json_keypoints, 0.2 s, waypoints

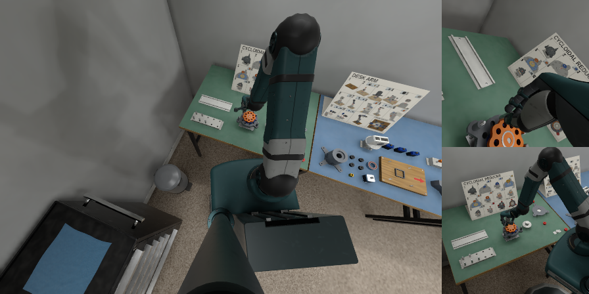R 535 -11 157, 0 0 -100, 100 -5 0, 1, tips 14 38 124, 23 53 125, 6 54 125. Base. Camera -4 169 927, 36 -2 -93, -7 -100 0
{"arm": {"points": [535.4, -10.7, 277.4, 524.8, -10.0, 157.4, 545.4, -11.1, 157.3], "thumb": [14.5, 38.0, 124.4], "index": [23.4, 53.1, 125.2], "middle": [6.0, 54.0, 125.0]}, "base": [0.0, 0.0, 0.000]}

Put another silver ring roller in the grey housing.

{"arm": {"points": [535.3, -11.9, 271.5, 525.0, -11.9, 151.5, 544.9, -13.0, 151.5], "thumb": [15.9, 43.9, 121.9], "index": [22.6, 49.2, 123.9], "middle": [5.9, 51.5, 123.9]}, "base": [-0.1, 0.0, 0.000]}
